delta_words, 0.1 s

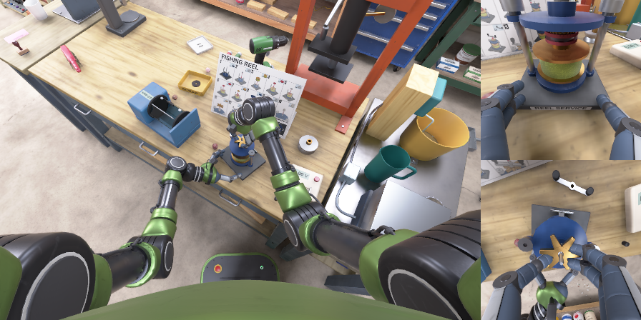R 2 746 470, 3 100 -3, 80 -4 -60, 21, tips 0 -20 143, 12 20 145, -12 16 144. L -44 868 432, 68 45 58, 62 8 -78, 110, tips 0 64 145, 12 -63 147, -12 -62 146. Base. Camera 1802, 0 89 46, 100 0 0

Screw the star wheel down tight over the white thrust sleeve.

R right 1 away 1 ccw 1 close 14t500508498i500494499m500495499 L left 1 down 12 near 3 tipnear 1 tipleft 1 close 1t500500500i500501500m500499500 B500500500
